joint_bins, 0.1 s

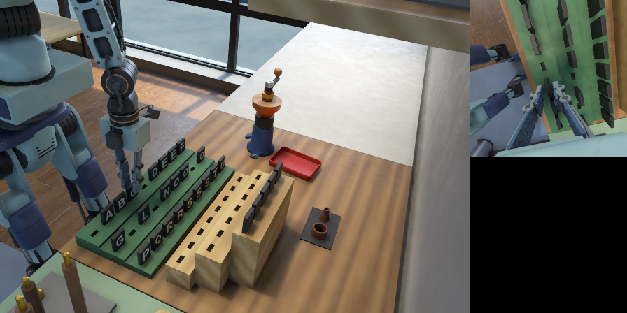R joints 20 36 15 134 -36 15 -62, 364 -33 84, 0 1 -100, 100 -1 0, 22. Torso joints 428. Base. Camera 868 -623 714, -30 76 -58, 91 42 7

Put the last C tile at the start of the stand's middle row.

126 130 126 128 127 126 129 40 128 128 128 128
